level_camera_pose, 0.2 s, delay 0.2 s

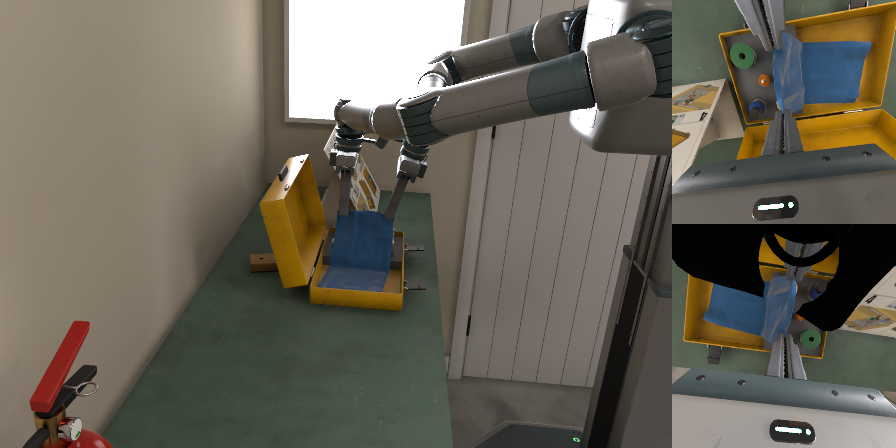R 158 591 1503, -27 96 3, 11 0 99, 2. L 38 591 1519, -4 100 0, -11 0 -99, 3. Base. Camera 738, 1 38 92, 100 -3 0
R540648626473596503511500599002 L509648630496600500489500401003 B500500500

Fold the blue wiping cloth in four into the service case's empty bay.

R539648622470595504513500599000 L509648626494600501487500401000
